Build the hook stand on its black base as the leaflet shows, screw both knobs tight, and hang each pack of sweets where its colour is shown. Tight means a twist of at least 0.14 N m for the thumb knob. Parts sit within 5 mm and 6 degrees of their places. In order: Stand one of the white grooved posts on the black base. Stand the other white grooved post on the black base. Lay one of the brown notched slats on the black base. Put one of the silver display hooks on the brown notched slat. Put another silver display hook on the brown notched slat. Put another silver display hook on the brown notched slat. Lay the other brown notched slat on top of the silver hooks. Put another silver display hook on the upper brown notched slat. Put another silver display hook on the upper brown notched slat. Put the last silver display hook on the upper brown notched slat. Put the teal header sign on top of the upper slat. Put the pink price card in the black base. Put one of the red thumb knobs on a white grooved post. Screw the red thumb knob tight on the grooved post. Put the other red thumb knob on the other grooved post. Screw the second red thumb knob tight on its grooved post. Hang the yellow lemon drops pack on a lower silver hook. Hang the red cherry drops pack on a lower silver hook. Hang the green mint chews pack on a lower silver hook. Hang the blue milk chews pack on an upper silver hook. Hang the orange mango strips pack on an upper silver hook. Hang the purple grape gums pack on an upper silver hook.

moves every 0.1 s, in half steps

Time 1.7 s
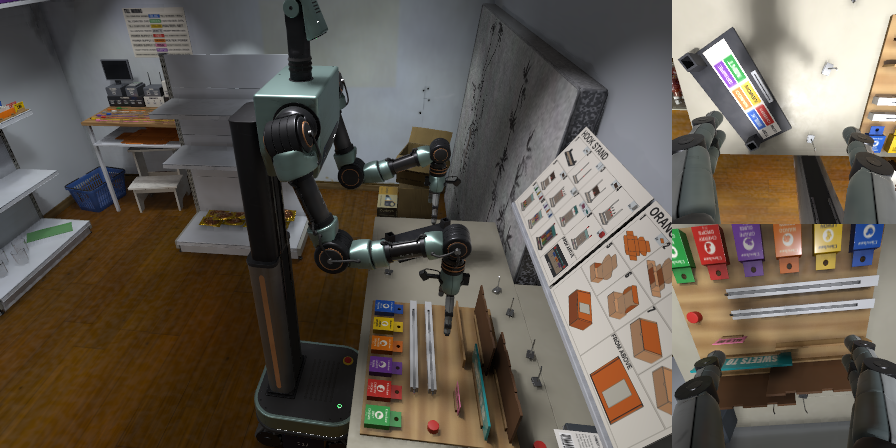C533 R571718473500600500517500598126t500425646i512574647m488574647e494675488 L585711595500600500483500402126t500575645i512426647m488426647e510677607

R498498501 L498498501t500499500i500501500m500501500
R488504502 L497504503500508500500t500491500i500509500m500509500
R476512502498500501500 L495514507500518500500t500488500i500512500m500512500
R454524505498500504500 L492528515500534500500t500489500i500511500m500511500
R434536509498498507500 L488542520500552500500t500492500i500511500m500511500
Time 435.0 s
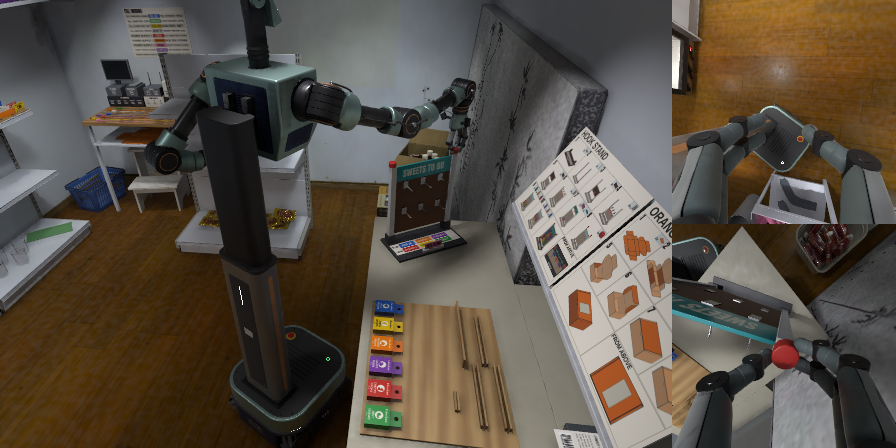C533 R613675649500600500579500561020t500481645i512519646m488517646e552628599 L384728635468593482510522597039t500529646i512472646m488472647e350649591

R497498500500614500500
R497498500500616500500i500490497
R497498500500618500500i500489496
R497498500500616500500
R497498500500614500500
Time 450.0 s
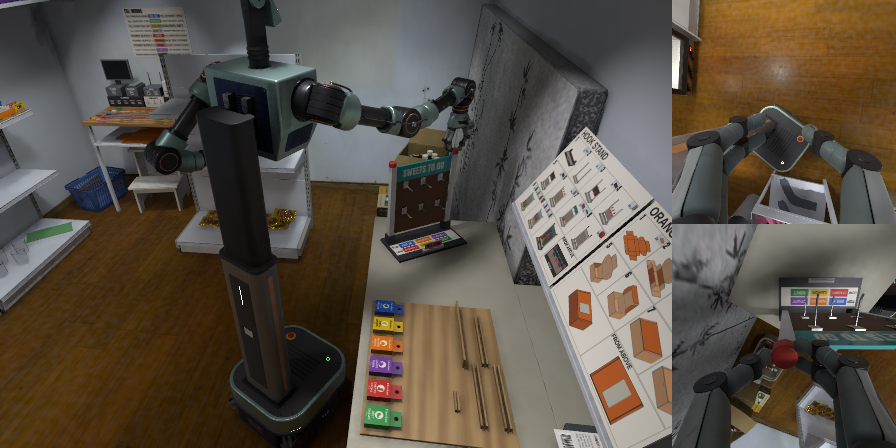C533 R613675650500600500409500458022t500480645i512519647m488519647e552628600 L384728635468593482510522597039t500529646i512472646m488472647e350649591

R499498498500532500500t500515495
R499498498501578502500i500489496m500489497
R499496498503606500500m500489497
R497496497502612499500
R497496497500614500500
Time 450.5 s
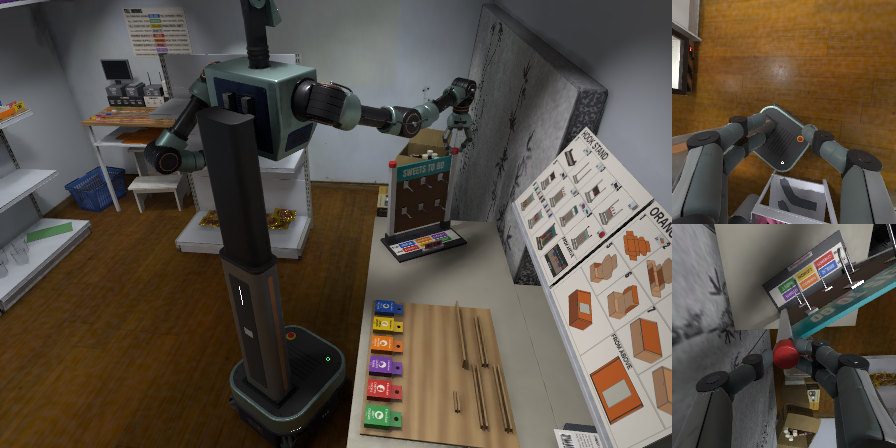C533 R613675650501600501403500523021t500481645i512518646m488519646e552628599 L384728635468593482510522597039t500529646i512472646m488472647e350649591

R497498497500614500500
R496498498500616500500
R496496498500616500500
R496496498500614500500
R496498498500614500500
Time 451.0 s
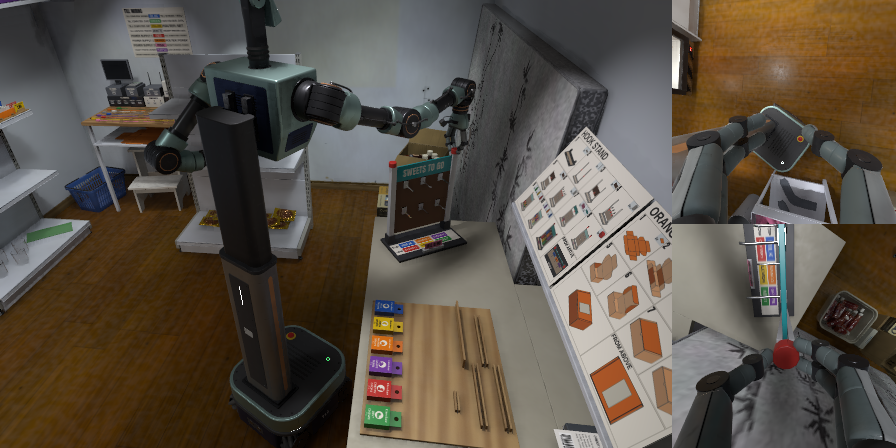C533 R613675649501600500471501596021t500481645i512518646m488519646e552628599 L384728635468593482510522597039t500529646i512472646m488472647e350649591

R496498498500614500500
R496496498500614500500
R496496498500614500500
R496498498500616500500
R497498500502614499500
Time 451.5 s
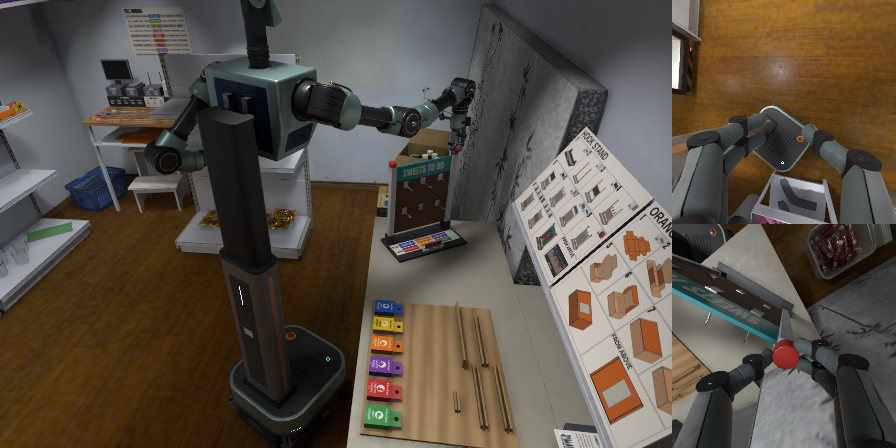C533 R613675649500600499567501574021t500481645i512518646m488519646e552627600 L384728635468593482510522597039t500529646i512472646m488472647e350649591

R497496500502614499500
R497498500500614500500
R497498500500614500500
R497498500500616500500
R499498498502616499500
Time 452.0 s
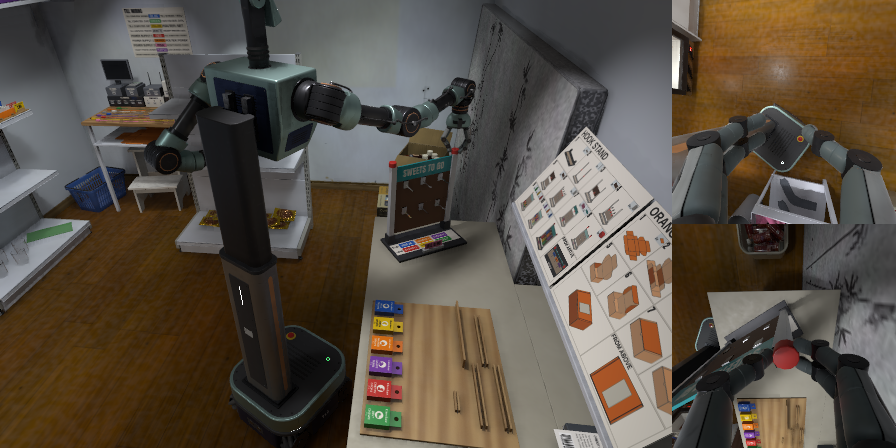C533 R613675650499600499598500478021t500481645i512518646m488519646e552627600 L384728635468593482510522597039t500529646i512472646m488472647e350649591

R499496498502612499500
R499498498500614500500
R499498498500616500500
R499496498500614500500
R499498498500614500500
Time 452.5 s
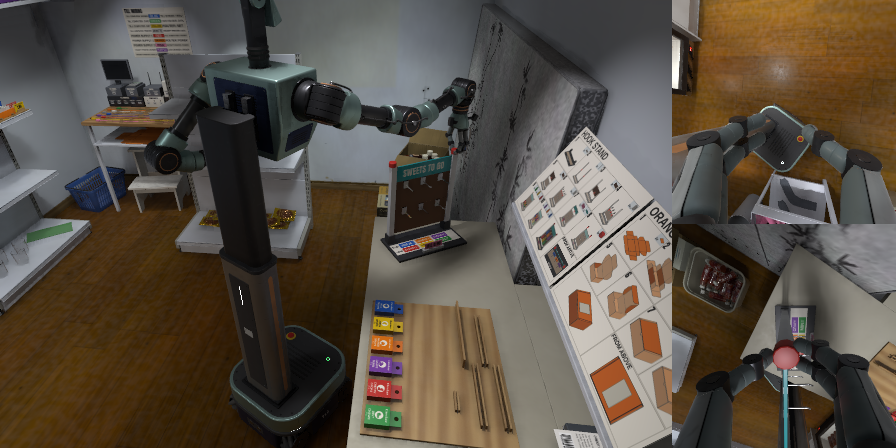C533 R613675650499600500532500405021t500481645i512518646m488519646e552627600 L384728635468593482510522597039t500529646i512472646m488472647e350649591

R499498498500614500500
R499498498500614500500
R499498498500612500500
R499496498499580498500
R497498497499538498500
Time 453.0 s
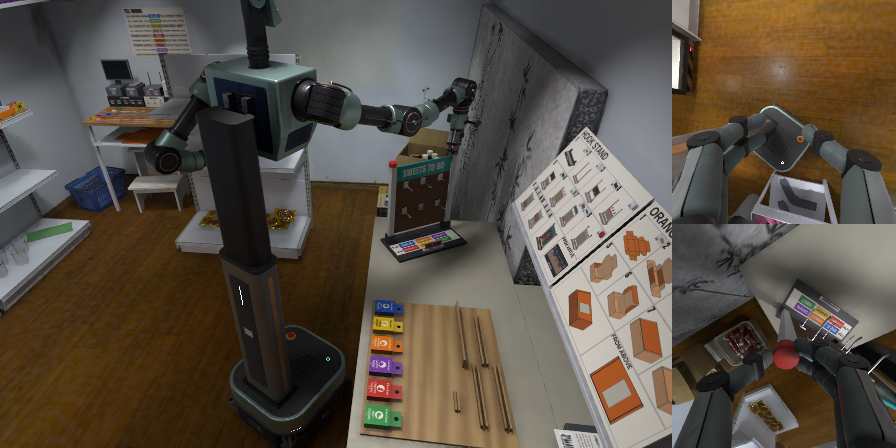C533 R613675650500600500441500419021t500481645i512518646m488519646e552626600 L384728635468593482510522597039t500529646i512472646m488472647e350649591

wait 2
Rt500512496i500490497
Rt500505499i500496499m500495499
Rt500499500i500501500m500501500
Rt500498500i500502500m500502500
R499498498t500497500i500503500m500503500
Rt500497500i500504500m500504500
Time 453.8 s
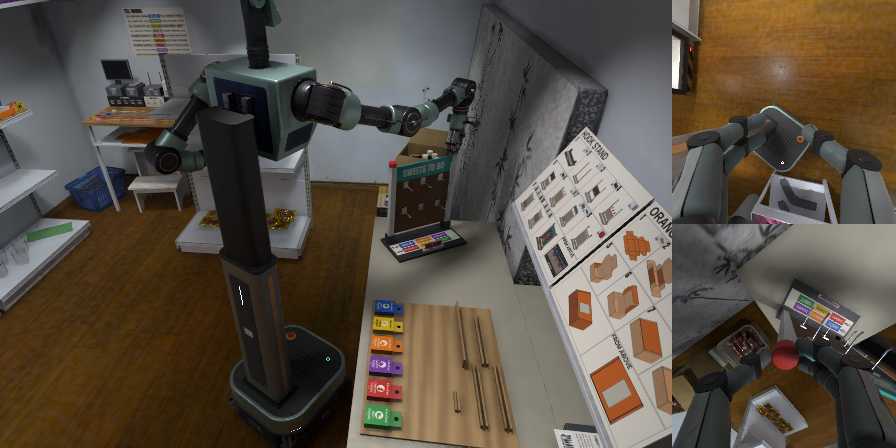C533 R613675650500600500438500421026t500478646i512521647m488522647e552627600 L384728635468593482510522597039t500529646i512472646m488472647e350649591

hold
Rt500498500m500502500
R497496500502498499500
R496496498500466500500t500499500i500501500
R496498495500422500500
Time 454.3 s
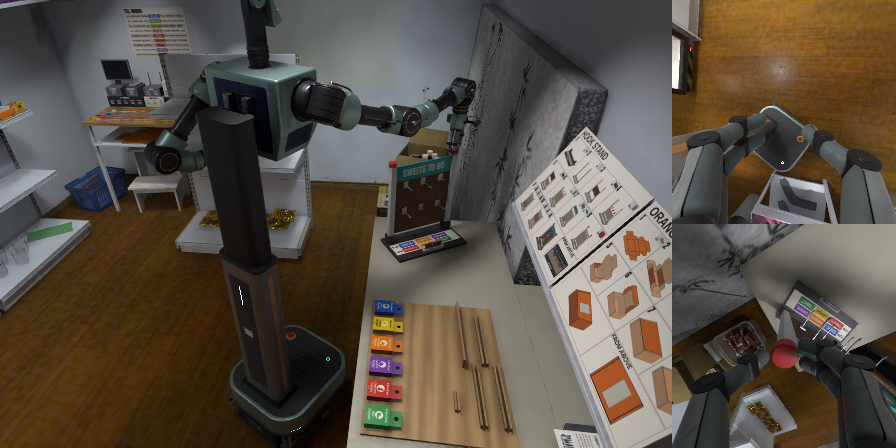C533 R613675650500600500452500412032t500475646i512524647m488524647e552627600 L384728635468593482510522597039t500529646i512472646m488472647e350649591

R495498497500396500500
R496498498500388500500
R496498498500386500500
R497498497500384500500
R496498495500386500500
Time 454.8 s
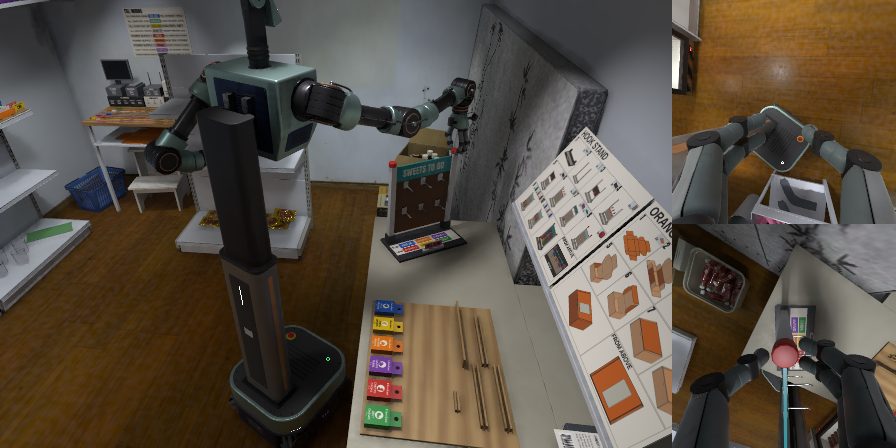C533 R613675650500600500550500414032t500475646i512524647m488524647e552627600 L384728635468593482510522597039t500529646i512472646m488472647e350649591

R497498497500386500500
R497498497500386500500
R496496498500386500500
R497498497500384500500
R497498497500386500500
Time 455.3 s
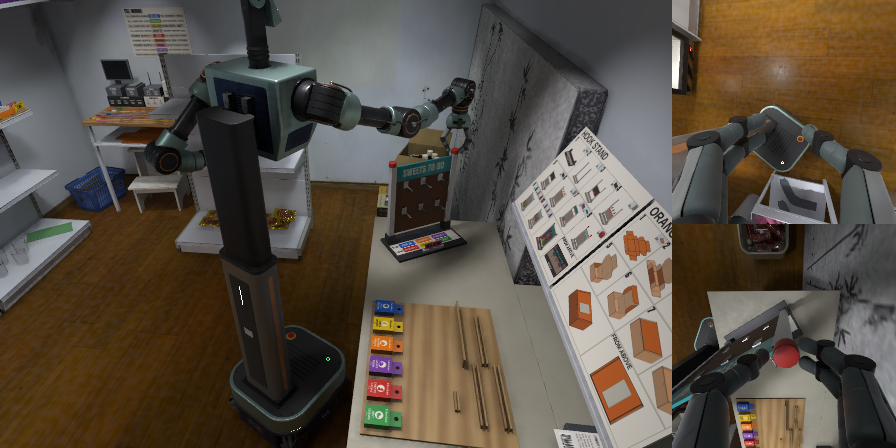C533 R613675649500600500600500501032t500475646i512524647m488524647e552628599 L384728635468593482510522597039t500529646i512472646m488472647e350649591

R497498497500388500500
R497498497500388500500
R497498497500386500500
R499498496500384500500
R500498497500388500500
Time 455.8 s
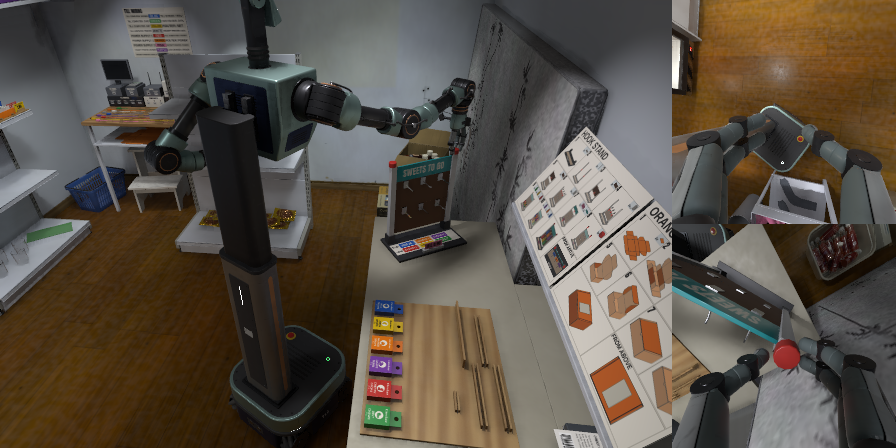C533 R613675649500600500550500587032t500475646i512524647m488524647e552628599 L384728635468593482510522597039t500529646i512472646m488472647e350649591

R499496498500388500500
R499496498500388500500
R499498498500388500500
R499498498500388500500
R499498498500384500500
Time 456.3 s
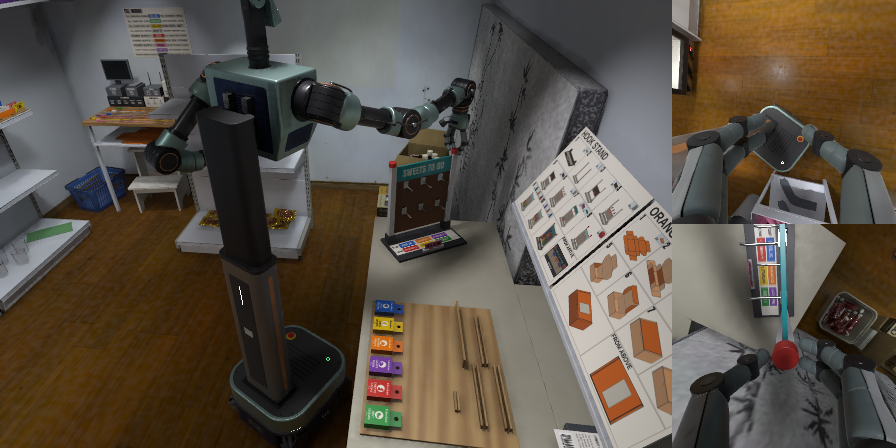C533 R613675649500600500452500587032t500475646i512524647m488524647e552628599 L384728635468593482510522597039t500529646i512472646m488472647e350649591

R499498498500386500500
R499498498500386500500
R499496498500386500500
R497496500500388500500
R497498500500418500500
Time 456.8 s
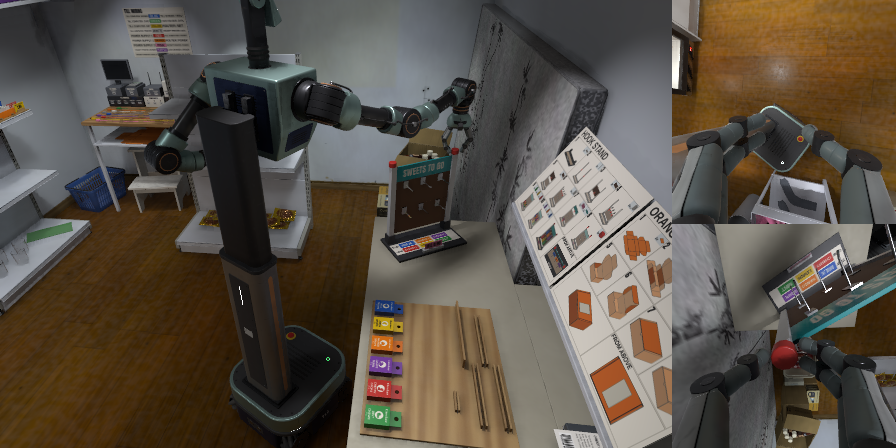C533 R613675649500600500400500505032t500475646i512524647m488524647e552628599 L384728635468593482510522597039t500529646i512472646m488472647e350649591

R497498500500464500500
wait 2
Rt500502500i500498500m500498500
Rt500505500i500495500m500495500
Rt500505500i500495500m500495500
Rt500505500i500495500m500495500
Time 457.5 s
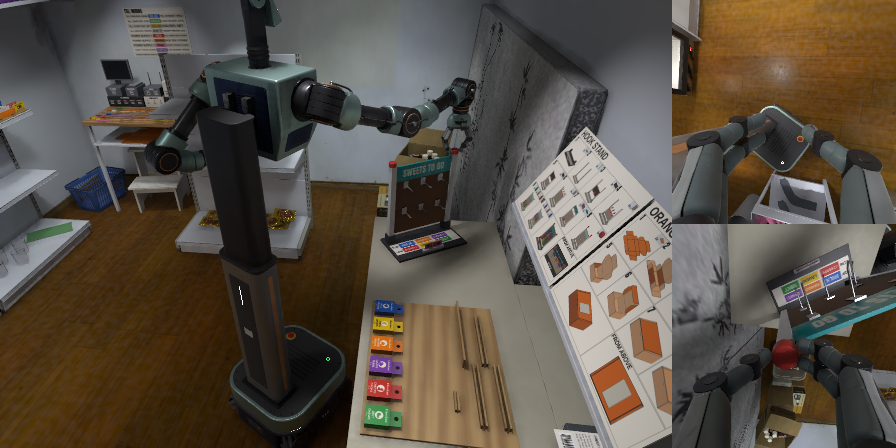C533 R613675649500600500400500497025t500478646i512521647m488521647e552627599 L384728635468593482510522597039t500529646i512472646m488472647e350649591

Rt500501500i500498500m500498500
R499498498500532500500t500506498i500496499m500495499
R500498497499578498500t500512495i500492497m500492497
R500498497499604498500t500515494i500490496m500489496
R499498498502612499500
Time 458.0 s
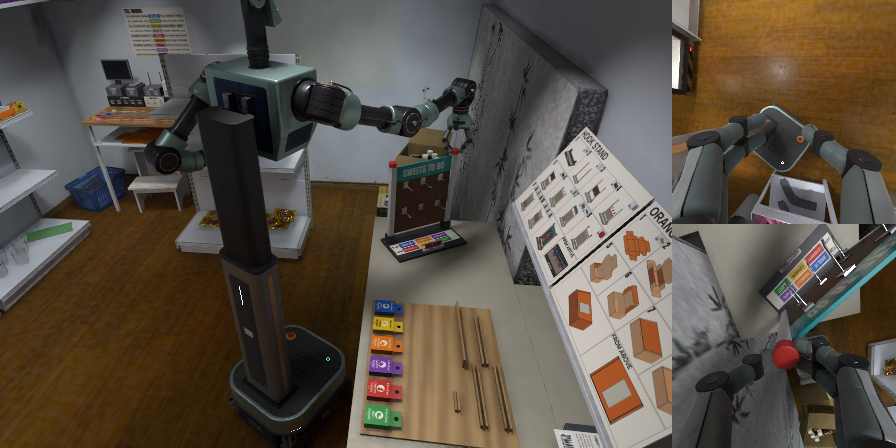C533 R614675649500600499409500542021t500481645i512518646m488519647e552627600 L384728635468593482510522597039t500529646i512472646m488472647e350649591

R497496497502614499500t500514495i500490497m500488496
R496496495500616500500
R496496498500616500500
R496496498500614500500
R496496498500614500500
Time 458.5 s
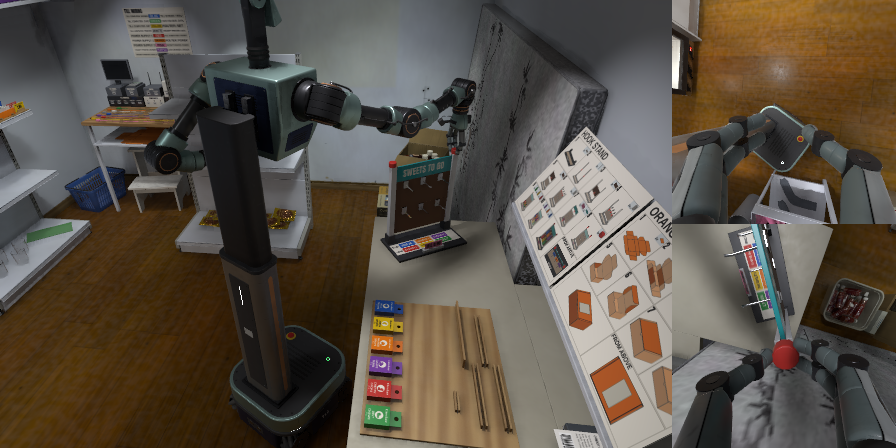C533 R613675649500600500490500600021t500481645i512518646m488519646e552628599 L384728635468593482510522597039t500529646i512472646m488472647e350649591

R496496498500614500500
R496496498500612500500
R496496498500614500500
R496496498500612500500
R497496500500614500500
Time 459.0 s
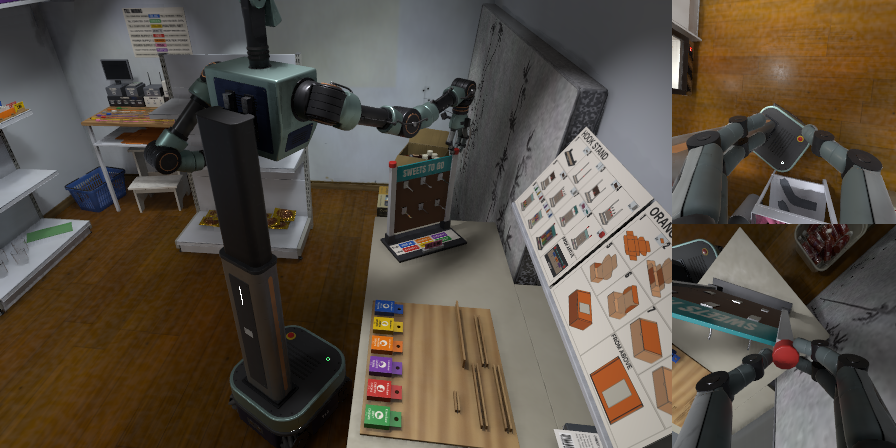C533 R613675649500600499581501559021t500481645i512518646m488519646e552627599 L384728635468593482510522597039t500529646i512472646m488472647e350649591

R497496500500616500500
R497496500500614500500
R497496500500614500500
R497496500500614500500
R499496498500614500500
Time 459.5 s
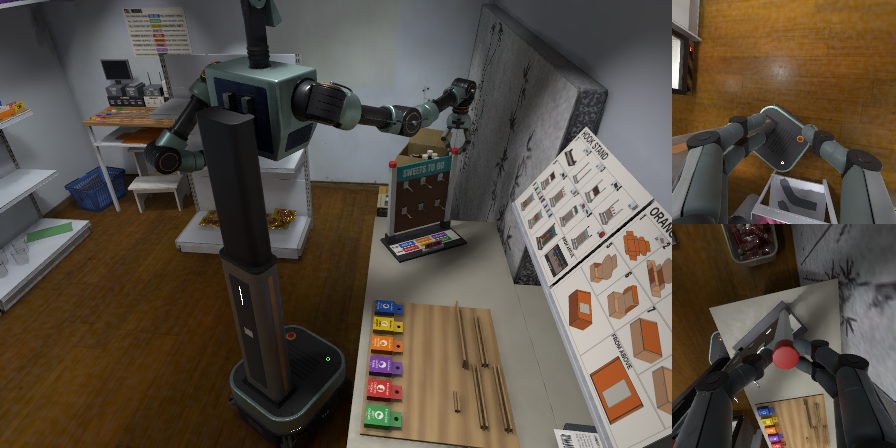C533 R613675650499600500592501461021t500481645i512518646m488519646e552627600 L384728635468593482510522597039t500529646i512472646m488472647e350649591

R499496498502616499500
R499496498502612499500
R499498498500614500500
R499498498500614500500
R499496498500614500500
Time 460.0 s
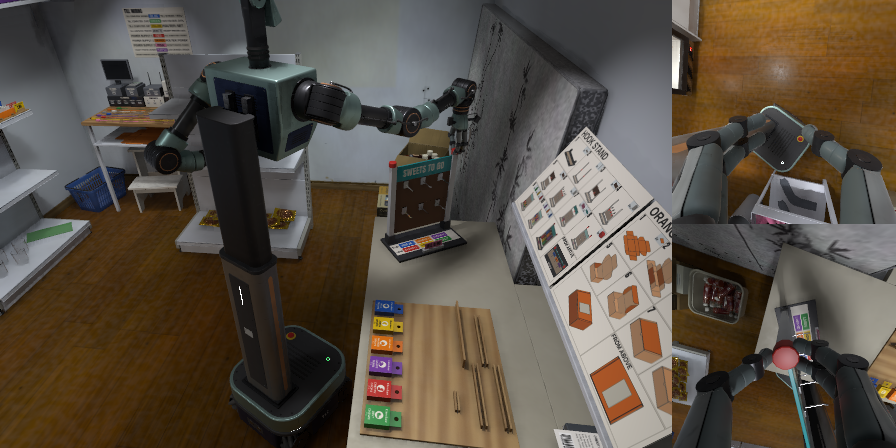C533 R613675650500600501511501401021t500481645i512518646m488519646e552627599 L384727635468593482510522597039t500529646i512472646m488472647e350649591

R499496498500612500500
R499496498500612500500
R497496497500580500500
R497496497500538500500
hold
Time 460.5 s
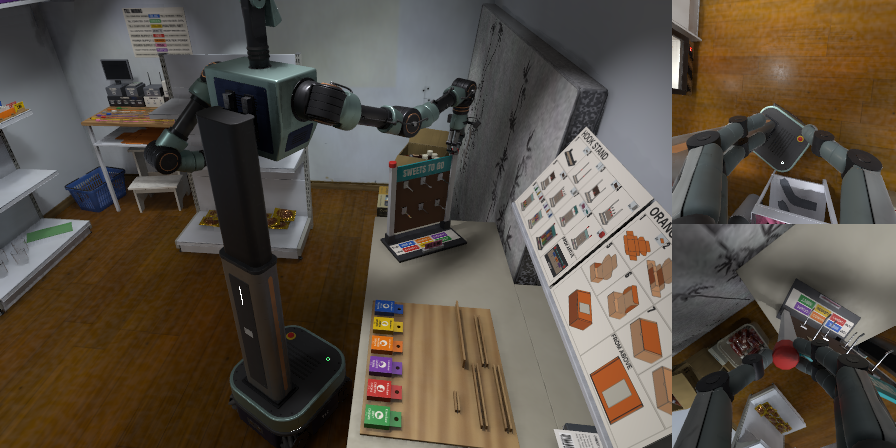C533 R614675650500600501439500421021t500481645i512518646m488519646e552627599 L384728635468593482510522597039t500529646i512472646m488472647e350649591

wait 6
Rt500509497i500494498m500492498
Rt500502500i500499500m500498500
Rt500499500i500501500m500501500
Rt500498500i500502500m500502500
Rt500497500i500503500m500504500
Rt500497500i500503500
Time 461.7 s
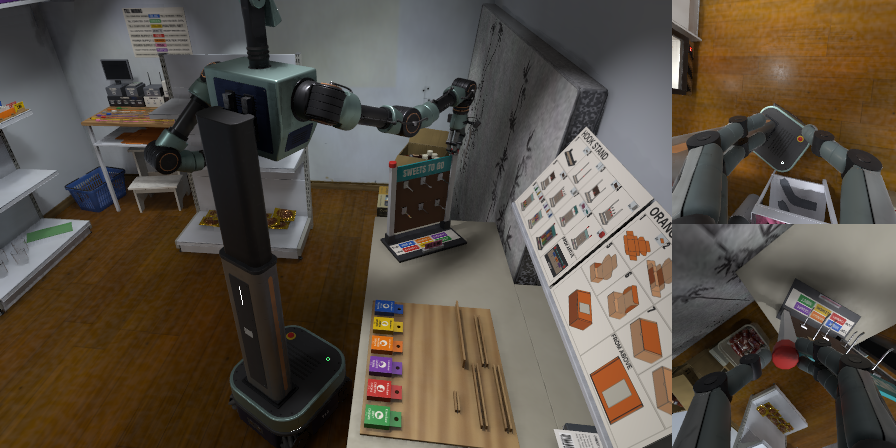C533 R614675650500600501438500421027t500477646i512521647m488522647e552627599 L384728635468593482510522597039t500529646i512472646m488472647e350649591

hold
Ri500503500
hold
Rt500499500
R497496500500486500500
R496496498500446500500
R493496498499410498500
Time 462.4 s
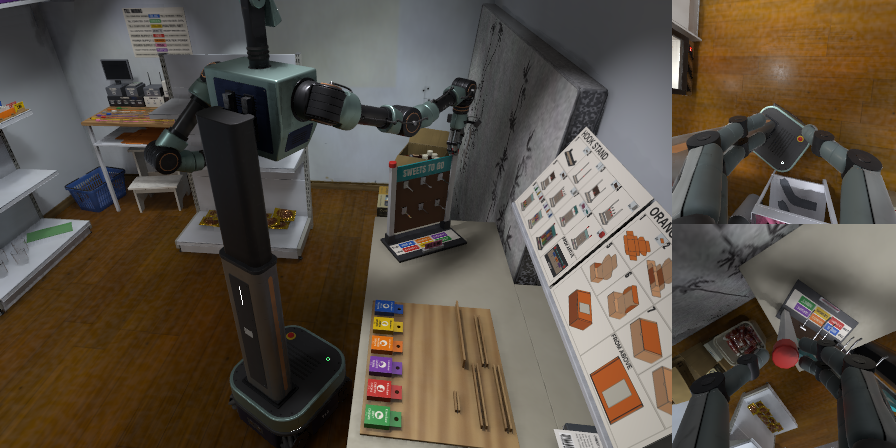C533 R613675650500600500452500412032t500475646i512524647m488524647e552627600 L384728635468593482510522597039t500529646i512472646m488472647e350649591

R495498497499394498500
R496498498500390500500
R496498498500394500500
R496498498500392500500
R496498498500392500500
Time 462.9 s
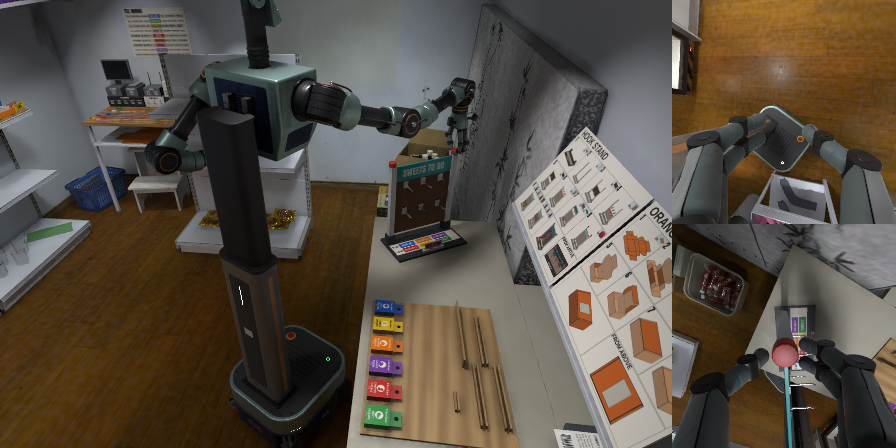C533 R613675650500600500546500411032t500475646i512524647m488524647e552628599 L384728635468593482510522597039t500529646i512472646m488472647e350649591

R497498497500390500500
R497498497500392500500
R497498497500392500500
R497498497500392500500
R499498496500392500500
